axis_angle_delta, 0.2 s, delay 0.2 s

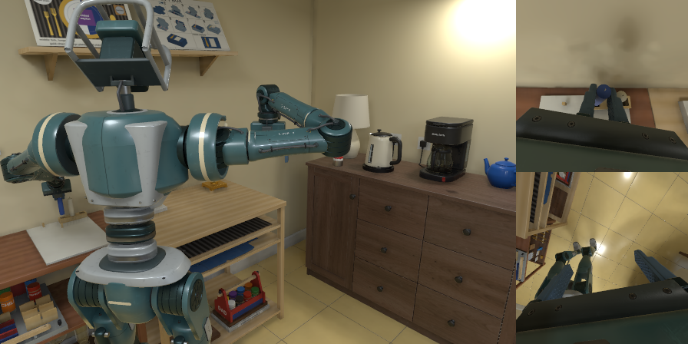R 300 -335 409, 0 0 -100, 0 -100 0, 110. L 543 684 137, 55 45 -70, 63 -78 0, 20. Base. Camera -822 -476 696, 95 15 -28, 15 -99 -2

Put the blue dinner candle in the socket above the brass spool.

right position: 0.0 0.0 0.0
left position: 0.0 -0.7 9.1; rotation: -0.01 -0.18 -0.98 0.5; gripper: 1.2
base: 0.0 0.0 0.0
